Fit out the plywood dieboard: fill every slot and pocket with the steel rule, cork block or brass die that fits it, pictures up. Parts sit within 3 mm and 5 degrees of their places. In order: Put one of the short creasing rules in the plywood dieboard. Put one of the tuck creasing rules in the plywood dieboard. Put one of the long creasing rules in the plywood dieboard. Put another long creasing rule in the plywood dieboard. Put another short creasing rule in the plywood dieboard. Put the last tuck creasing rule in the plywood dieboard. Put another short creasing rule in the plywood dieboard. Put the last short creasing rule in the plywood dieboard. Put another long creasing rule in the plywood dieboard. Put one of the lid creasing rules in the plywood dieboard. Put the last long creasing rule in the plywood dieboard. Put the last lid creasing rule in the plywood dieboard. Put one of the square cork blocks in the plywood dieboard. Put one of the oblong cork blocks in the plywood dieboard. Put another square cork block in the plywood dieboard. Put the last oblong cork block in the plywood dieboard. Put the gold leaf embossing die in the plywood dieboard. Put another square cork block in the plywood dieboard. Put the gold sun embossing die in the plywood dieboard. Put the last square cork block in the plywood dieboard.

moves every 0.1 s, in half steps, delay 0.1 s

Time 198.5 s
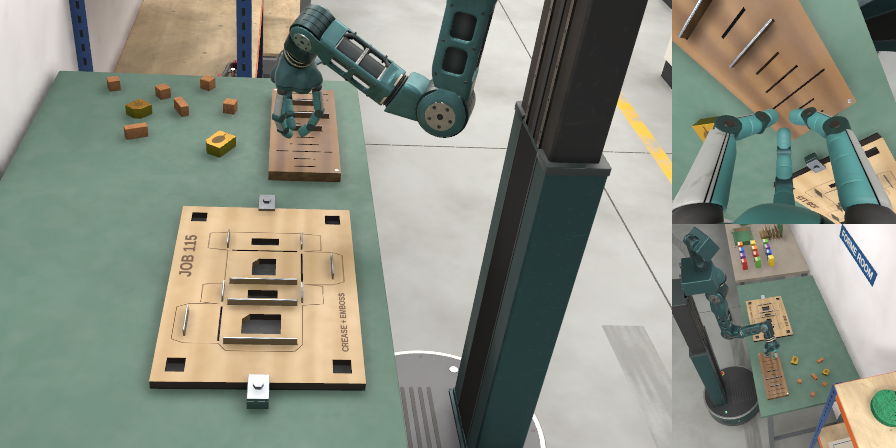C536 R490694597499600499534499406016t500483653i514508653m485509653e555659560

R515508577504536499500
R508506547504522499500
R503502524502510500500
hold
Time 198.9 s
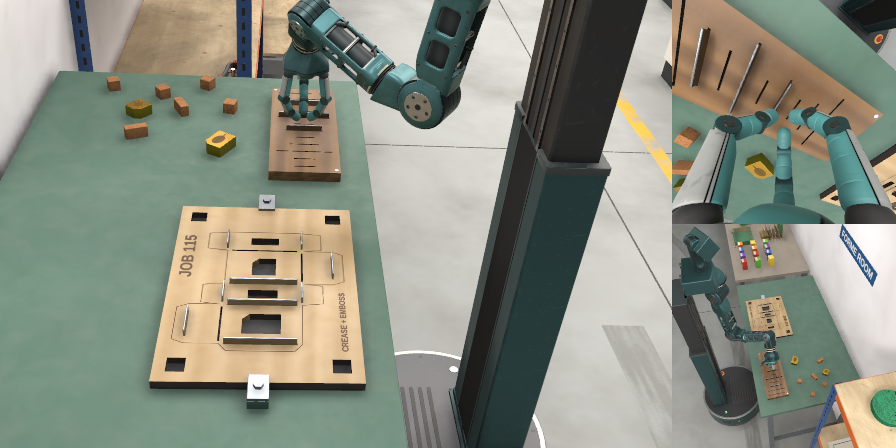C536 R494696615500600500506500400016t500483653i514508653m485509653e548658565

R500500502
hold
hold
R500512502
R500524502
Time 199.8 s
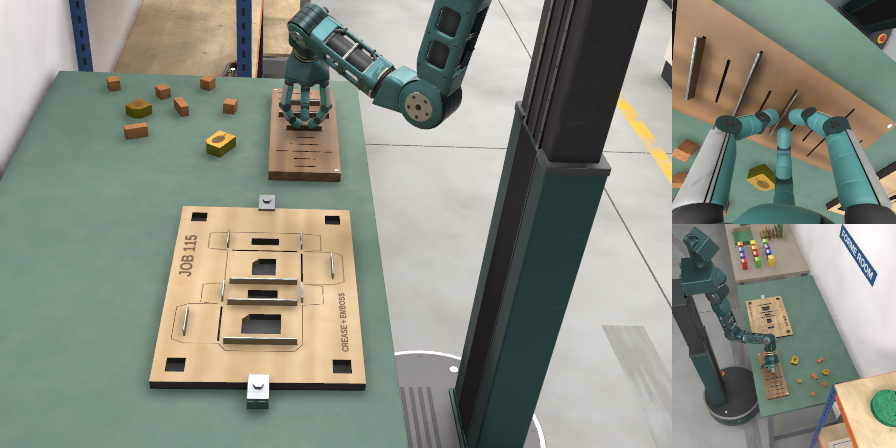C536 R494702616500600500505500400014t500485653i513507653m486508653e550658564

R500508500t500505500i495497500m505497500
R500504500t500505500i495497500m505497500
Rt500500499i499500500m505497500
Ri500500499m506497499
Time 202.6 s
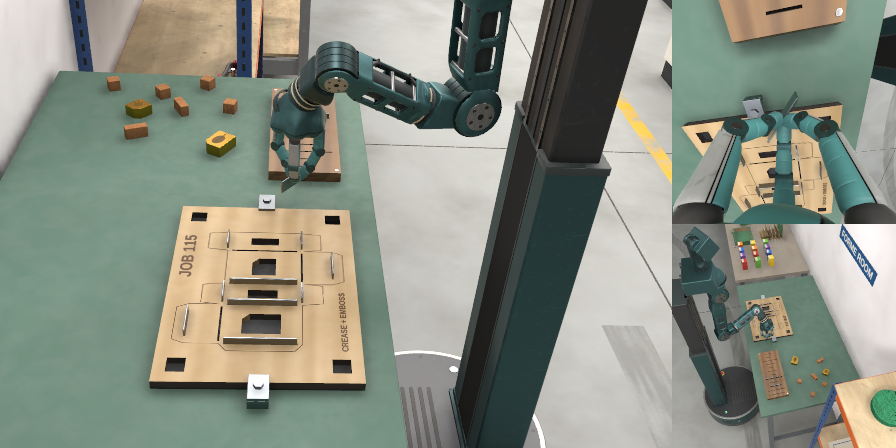C536 R494693545500600501587501450000t500490652i505503651m495503651e565659561

R513504374498444498500
R514506376498448498500
R515510384498454500500
R513510403498464500500
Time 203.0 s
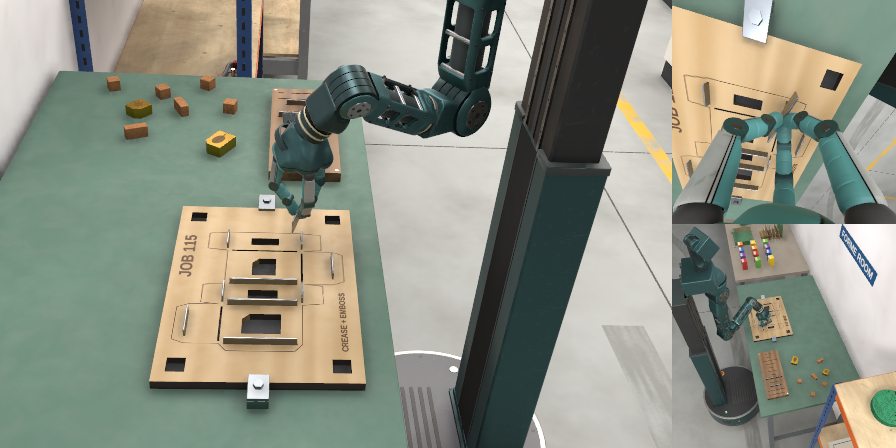C536 R497694520500600501599500487000t500490652i505503651m495503651e559659558

R510510426498472498500
R507508456498482498500
R504504479
R501502494498498500500
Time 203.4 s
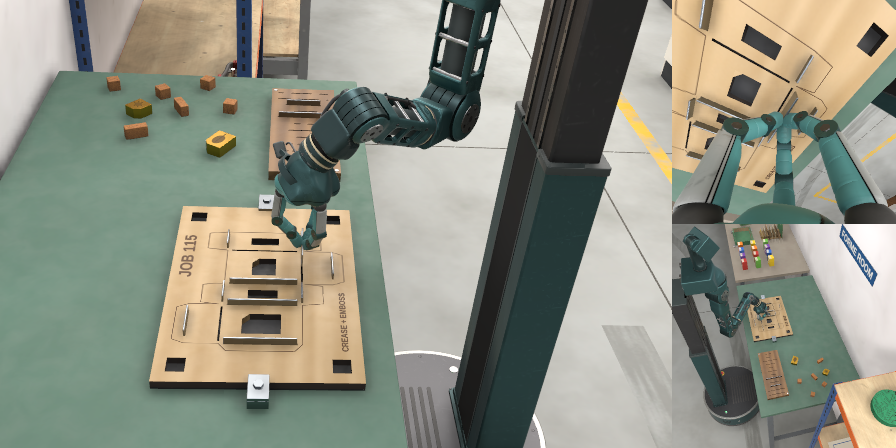C536 R499696506500600501600500505000t500490652i505503651m495503651e556659555

R500500498
hold
hold
R500512500506500501500
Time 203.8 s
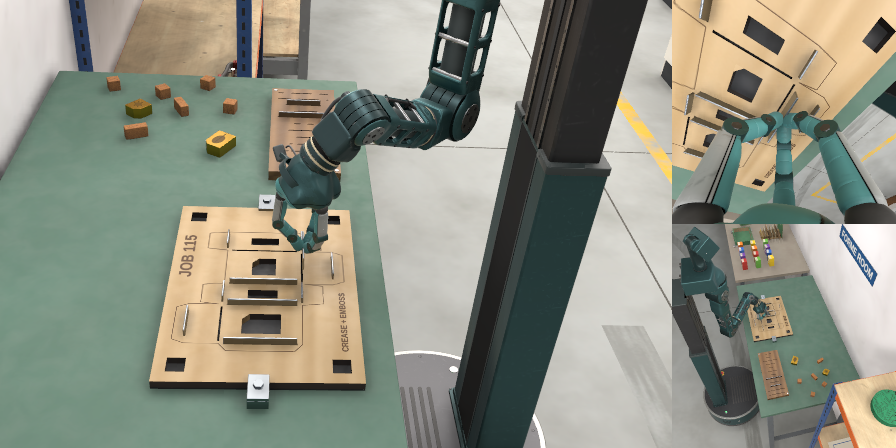C536 R499697506500600500600500505000t500490652i505503651m495503651e556659555

R498524500513502501500
R498526500
R500522500
R502520498
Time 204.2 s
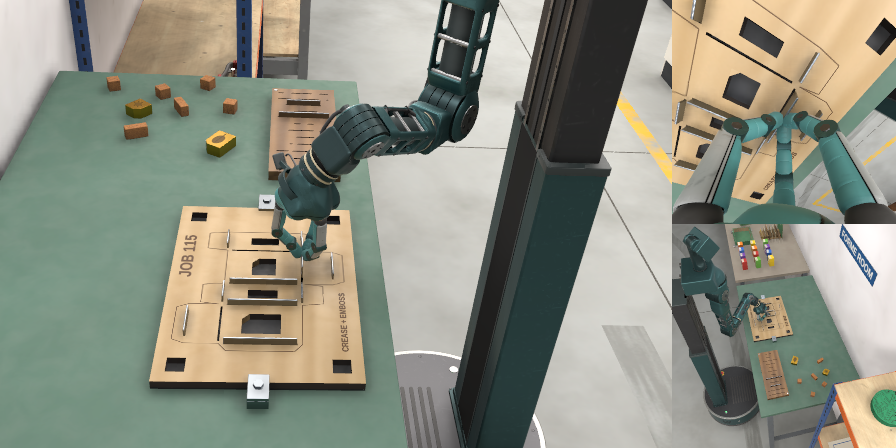C536 R499702506499600506600500504000t500490652i505503651m495503651e556659554

R501516496
R500516500496500499500
R498516502489500498500
R498510502492500500500
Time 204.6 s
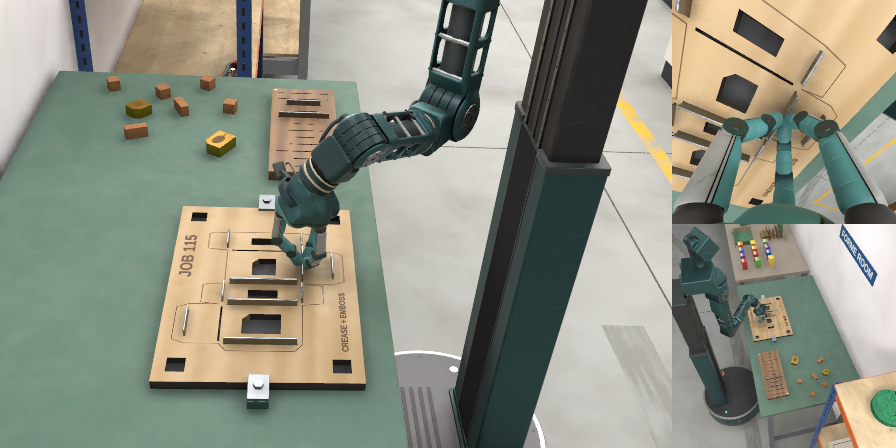C536 R499705506500600502600500504000t500490652i505503651m495503651e557659556

hold
R500500500
hold
Rt500525484i471483475m528484476
Rt500509495i489494493m511494493
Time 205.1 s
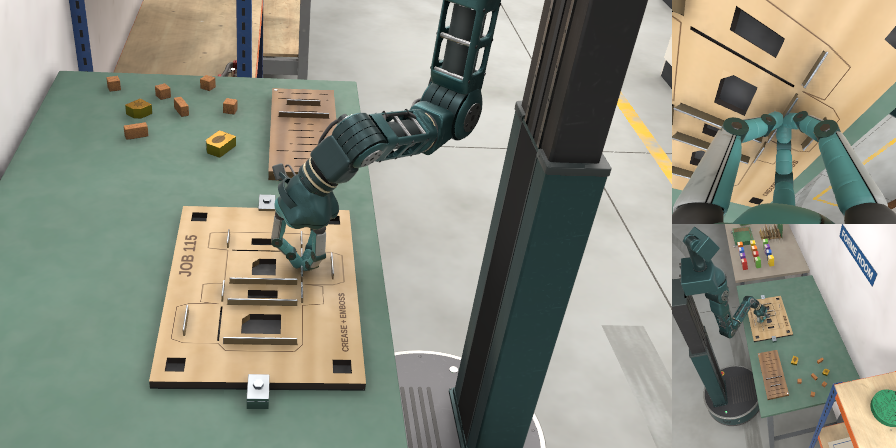C536 R499706506500600501600500504000t500490652i505503651m495503651e557659556

R500498500t500499500i501500500m499500500
Rt500499500
Rt500499500i501501500m499501500
Rt500499499i501501499m499501499
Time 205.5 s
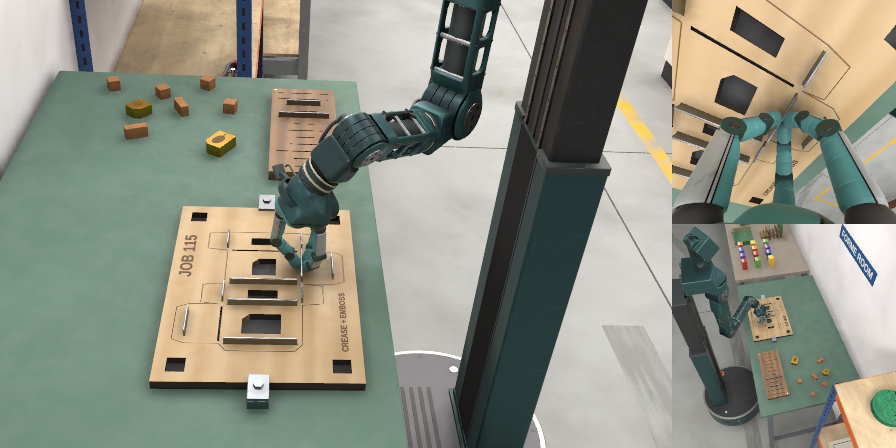C536 R499705506500600501600500504003t500487653i507504652m492504652e557659556

Rt500497499i503502499m497502499
hold
hold
Rt500501500i503502500m498501500
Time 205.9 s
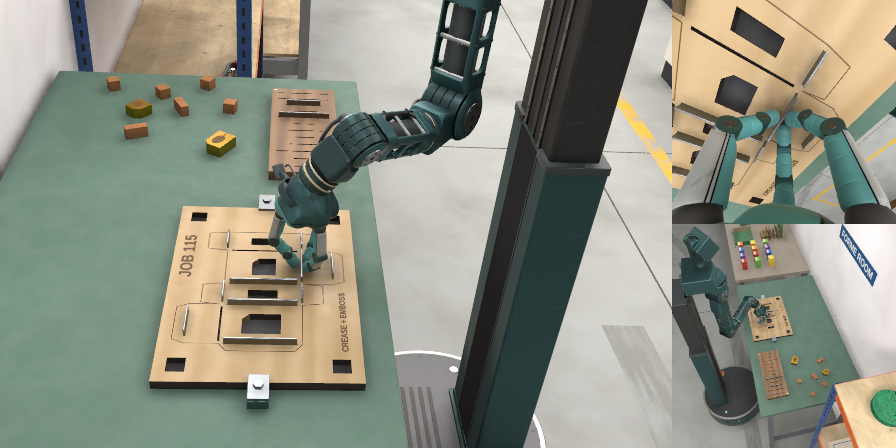C536 R499705506500600501600500504009t500484652i510506651m490506651e557659556

Rt500501500i503502501m498501501
Rm498501501
R500498500t500500501m498501501
R500488500
R500478500
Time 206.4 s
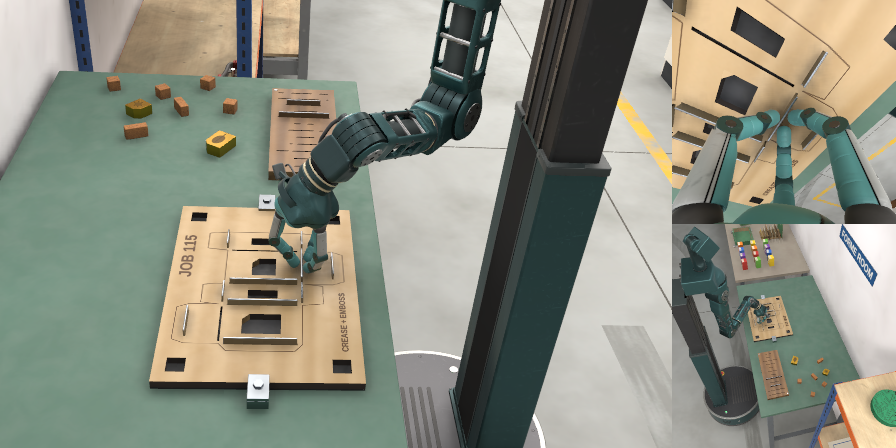C536 R499705506500600501600500504012t500485652i513507652m488507652e557659556

R500464500498500500500
R500456502t500498500i502501501m498501501
R500462508498502498500
R496474519500506498500i502501500m498501500
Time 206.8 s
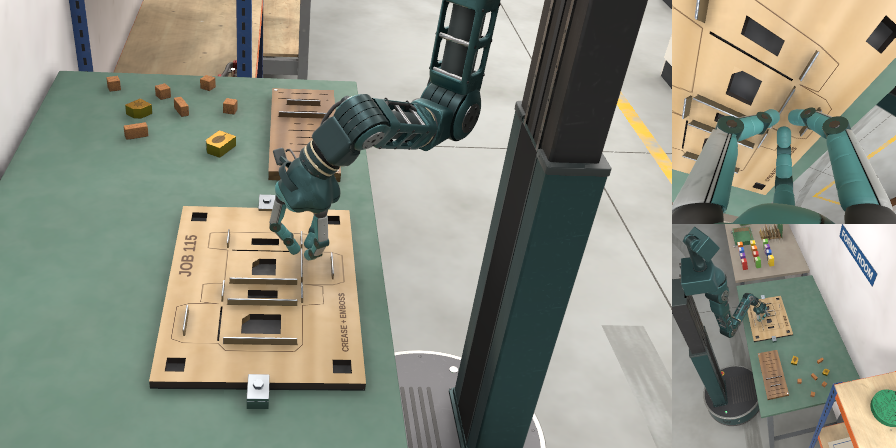C536 R499697506499600500600501504014t500484653i513508652m487508652e557659556

R490482549500516500500
R487488579502528500500
R483494610500540500500
R479496629500550500500
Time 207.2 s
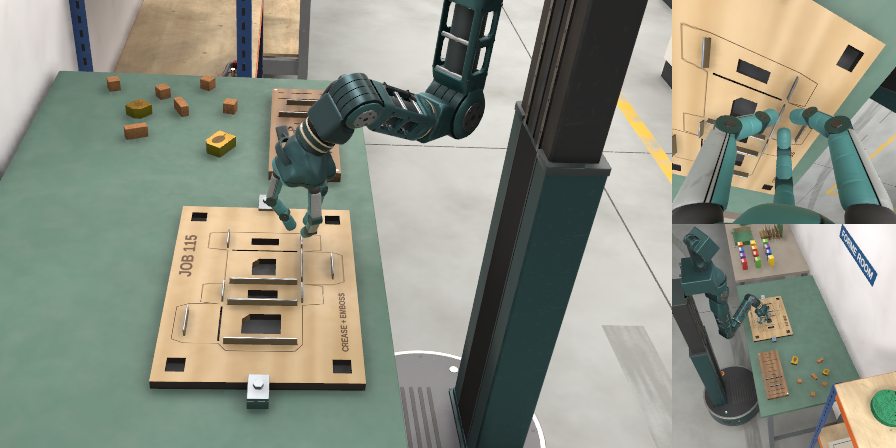C536 R496694522500600500599500485017t500483653i515509652m485509652e560659559

R481498637502554500500
R483500639502558500500
R485502638502560502500
R487500638502560502500
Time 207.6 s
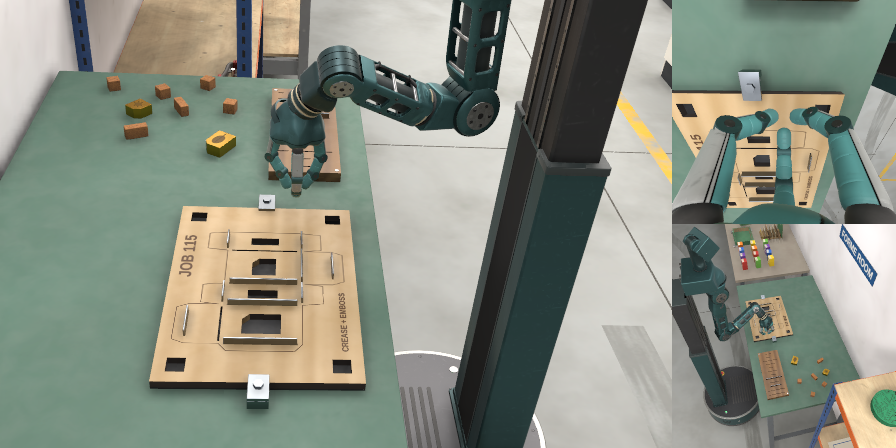C536 R492694551500600499584499446017t500483653i515509652m485509652e566659560

R490500639502558500500
R492500641502558500500
R494500643504556499500
R498500642504554499500
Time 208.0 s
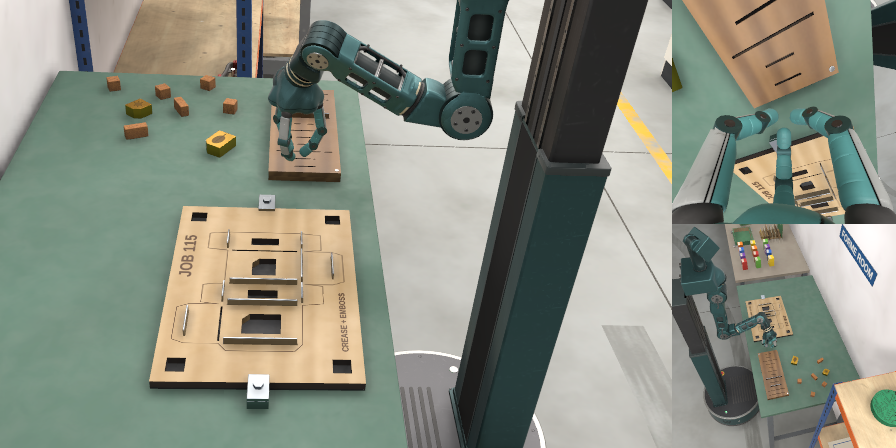C536 R491694580500600499554499416017t500483653i515509652m485509652e561659558

R501502643502550502500
R503502645502548502500
R507504642504542499500
R506506632504538499500
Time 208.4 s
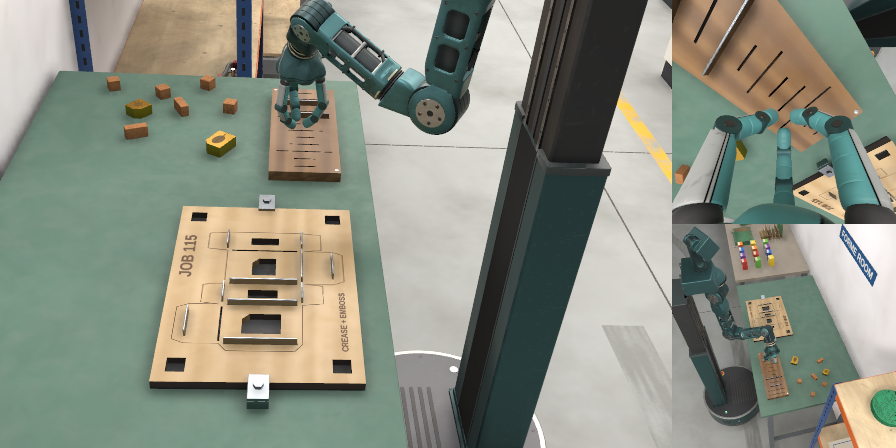C536 R492694610500600499523499403017t500483653i515509652m485509652e550658563

R508506609504530499500
R508506582502520500500
R505506550502512500500
R501502524
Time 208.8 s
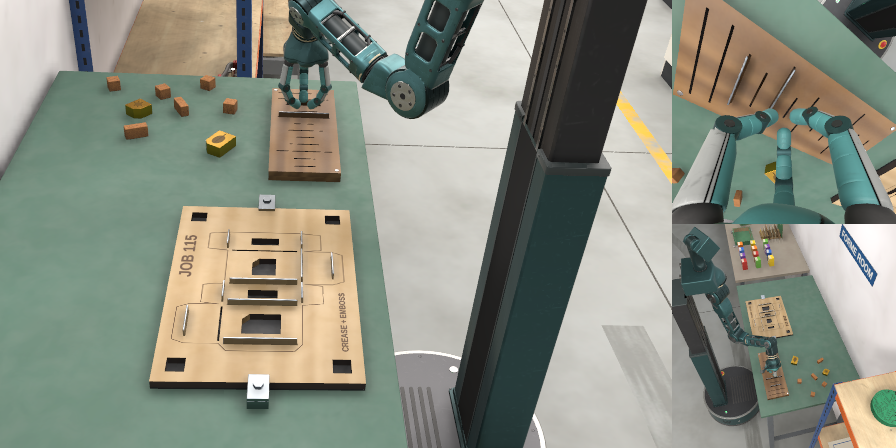C536 R493696628500600499506499400017t500483653i515509652m485509652e543657571

R500500508502502500500
hold
hold
R500512502
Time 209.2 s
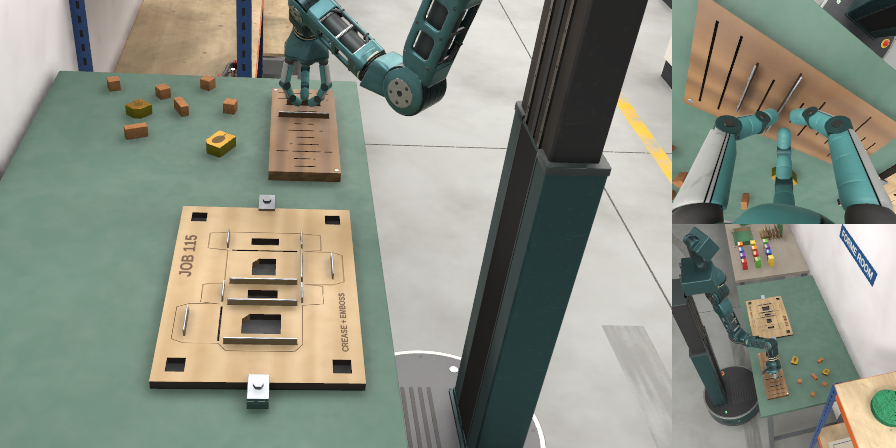C536 R493696629500600500505500400017t500483653i515509652m485509652e543657571

R500526502
R500532502
R500530500t500504500i498499500m502499500
R500524500t500506500i496498500m504498500
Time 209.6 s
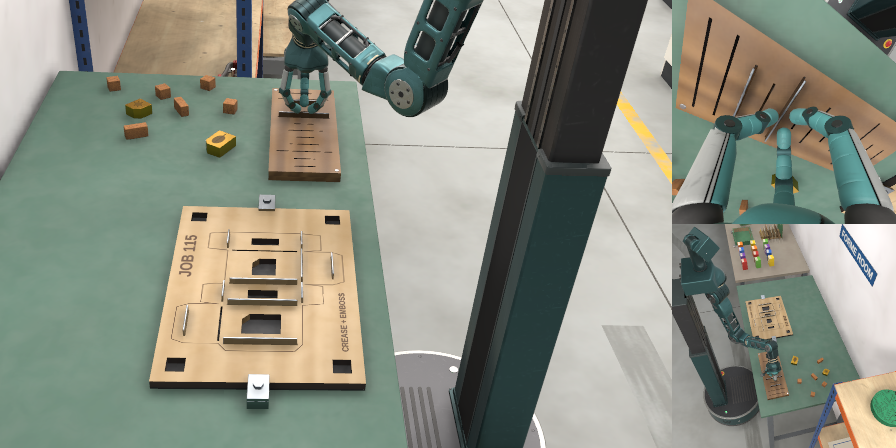C536 R493701630500600500505500400017t500483653i515509652m485509652e543657571

R500518498
Rt500506500i496498500m504498500
R500504500t500506500i496498500m504498500
Rt500501499i498499500m504498500
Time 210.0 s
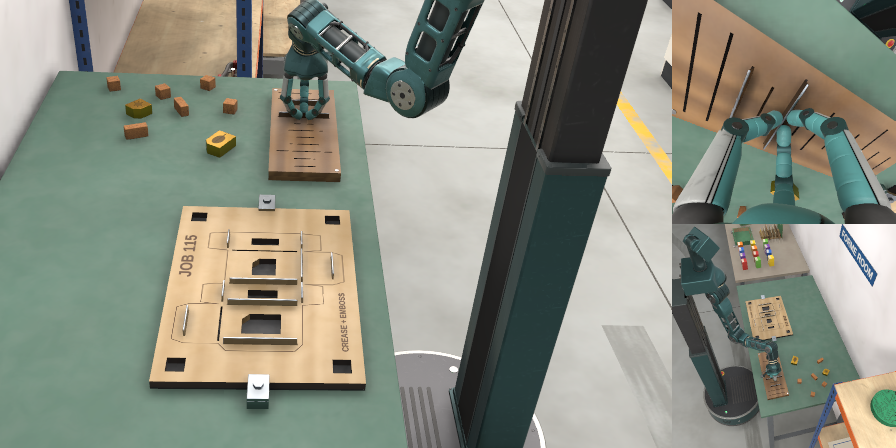C536 R493704630500600500505500400007t500490654i511506653m489506653e544657570

Ri500500499m505497500
Ri501500499m506497499
Rt500516493i485491491m515492490
Rt500528484i471483478m527484477
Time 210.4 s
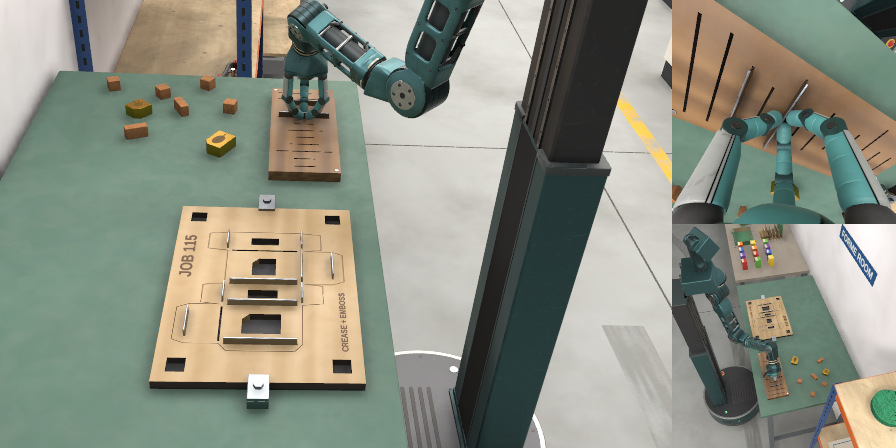C536 R493704630500600500505500400003t500489653i509505651m492504653e544657570

Rt500535475i464479466m535479463
R500498500
R500488500i467481468
R500478500m533481466
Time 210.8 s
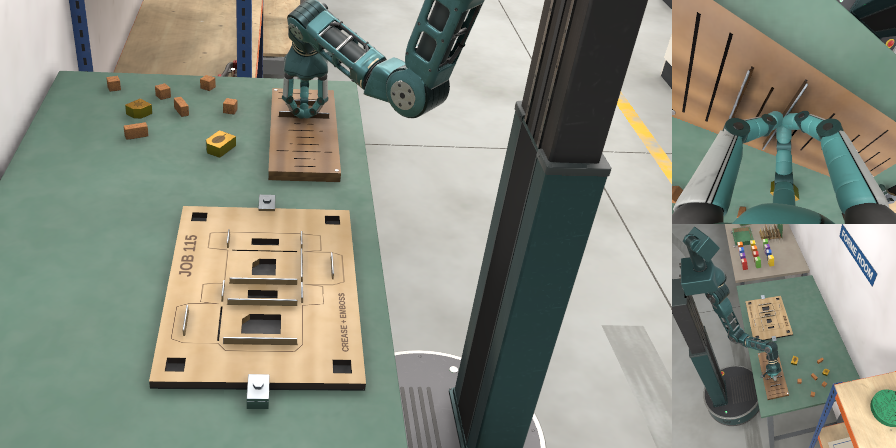C536 R493703630500600500505500400000t500490653i505503650m495503651e544657570

R500464500
R500456500
R497464497499502504500
R492478492498506509500
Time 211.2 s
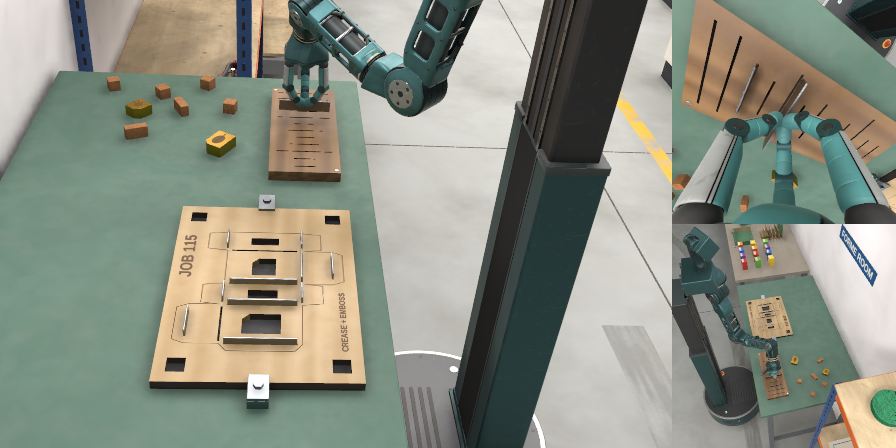C536 R493696629499600500505500400000t500490653i505503650m495503651e543657571

R481486478494516518500
R467488462488526529500
R457486446482536541500
R450482433478544548500
